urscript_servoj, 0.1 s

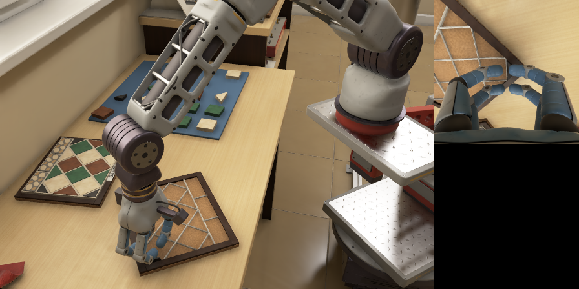R joints -9 51 83 0 47 -28, 955 107 32, 0 0 -100, 80 61 0, 8, tips 18 -12 131, 18 11 131, -18 11 130, -18 -11 130. Torso joints 317. Base. Camera 1085 645 670, -37 -72 -59, -89 46 0
servoj([-0.1641, 0.8903, 1.4414, 0.0000, 0.8125, -0.4871])
rq_move(240)
set_thumb([0.018, -0.012, 0.131])
set_index([0.018, 0.011, 0.131])
set_middle([-0.018, 0.011, 0.130])
set_ring([-0.018, -0.011, 0.130])
set_torso([0.317])
set_base([0.000, 0.000, 0.0000])

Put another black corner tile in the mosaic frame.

servoj([-0.1158, 0.8396, 1.4858, -0.0004, 0.8191, -0.6049])
rq_move(205)
set_thumb([0.018, -0.022, 0.132])
set_index([0.018, 0.021, 0.131])
set_middle([-0.018, 0.021, 0.130])
set_ring([-0.018, -0.021, 0.130])
set_base([0.000, 0.000, -0.0005])
